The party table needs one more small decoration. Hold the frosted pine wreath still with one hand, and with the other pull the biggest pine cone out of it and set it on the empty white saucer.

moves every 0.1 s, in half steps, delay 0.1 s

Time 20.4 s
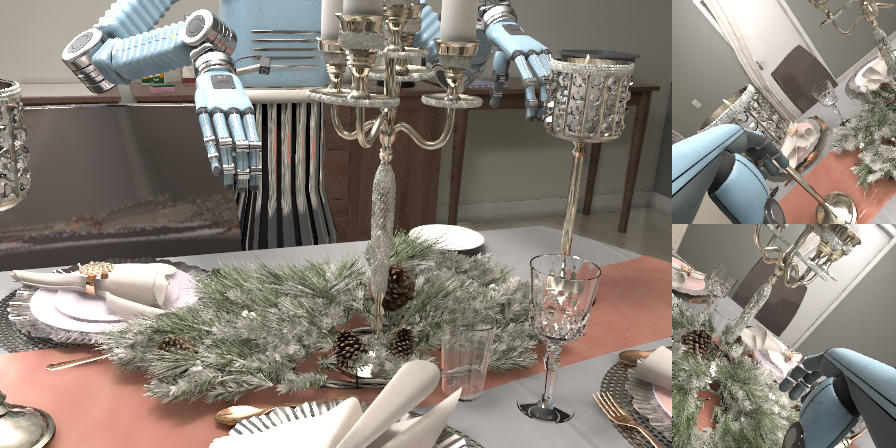C519 R466569515500600500531500405108t516523626i525655627m507655627r489656622l472656603e391538590 L581549566500600500469500595108t516477626i525345627m507345627r489344622l472344603e572544665

hold
Re490482490
Re477456476
R500498500e472440468
Re474434468
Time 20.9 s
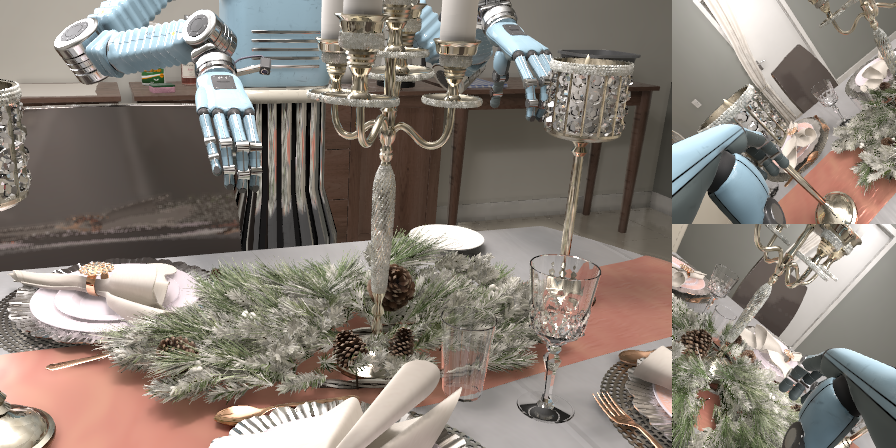C519 R466569515500600500531500405108t516523626i525655627m507655627r489656622l472656603e387530586 L581549565500600500469500595108t516477626i525345627m507345627r489344622l472344603e572544665

Re481432469
Re484432471
Re490434472
Re496440475
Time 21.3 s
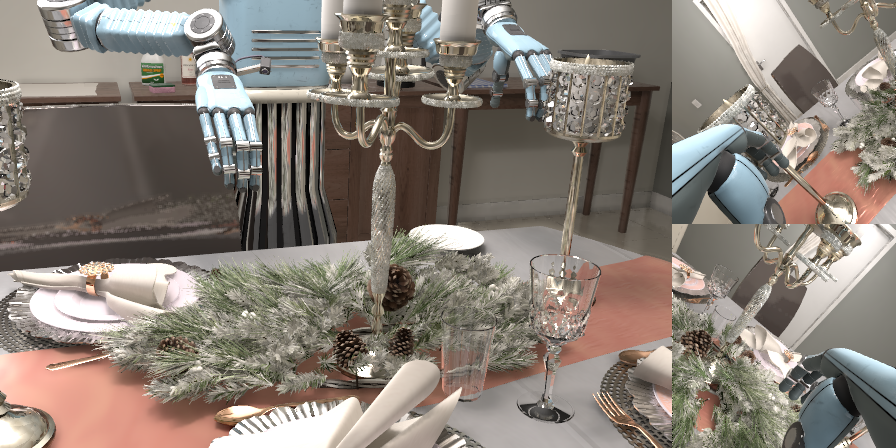C519 R466569515500600500531500405108t516523626i525655627m507655627r489656622l472656603e383515579 L581549565500600500469500595108t516477626i525345627m507345627r489344622l472344603e572544665

hold
Re500486496
hold
hold
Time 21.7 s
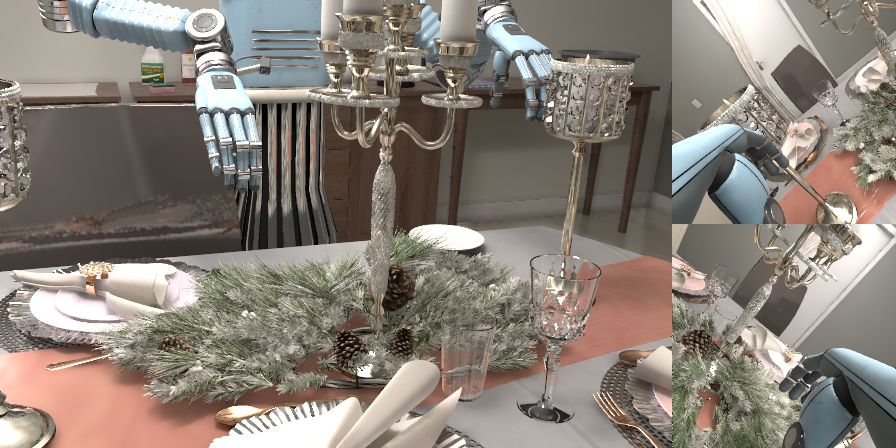C519 R466569515500600500531500405108t516523626i525655627m507655627r489656622l472656603e383511577 L581549565500600500469500595108t516477626i525345627m507345627r489344622l472344603e572544665

R499502502
R499502502
R500512500e499542511 L499512502e507508504
R500528500e503586520 L499530502e512520507
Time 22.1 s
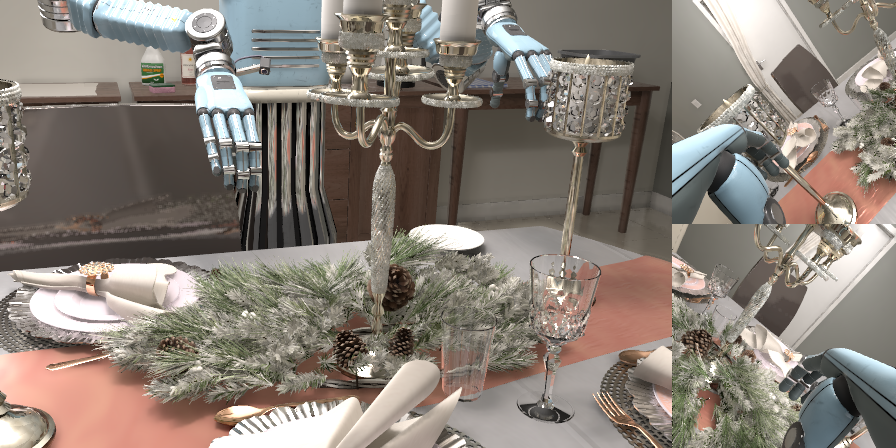C519 R466569515500600500531500405108t516523626i525655627m507655627r489656622l472656603e383511578 L581549565500600500469500595108t516477626i525345627m507345627r489344622l472344603e572544665

R499546502e505604523 L500544500e512532507
R500548500e510604524 L501546498e511534506
R500548500e512600525 L500546500e511534506
R500538500e513592521 L501536503e511530504
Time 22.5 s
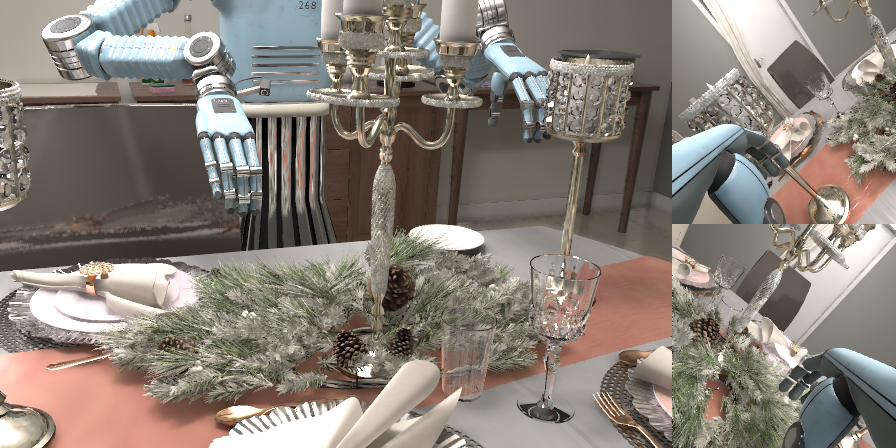C519 R466580515500600500531500405108t516523626i525655627m507655627r489656622l472656603e385537584 L581561565500600500469500595108t516477626i525345627m507345627r489344622l472344603e575552667

R500522500e514578519 L499522502e513522501
Re514550517 L500506500e511506501
R496504500 L496502498e497502501
R493502496500500500500
